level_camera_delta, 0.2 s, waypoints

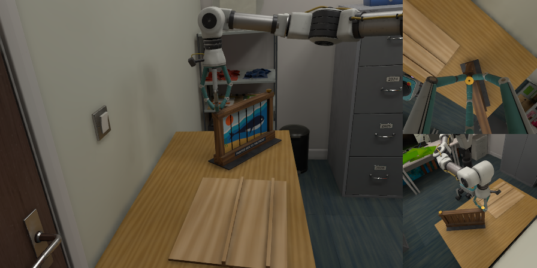R 26 365 1110, 0 100 0, 5 0 100, 16, tips 0 -15 199, 12 6 199, -12 6 199. Base. Camera 595, -3 38 92, 100 8 0

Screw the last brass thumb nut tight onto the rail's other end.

R499501499500441500485t500513496i484489493m515489493
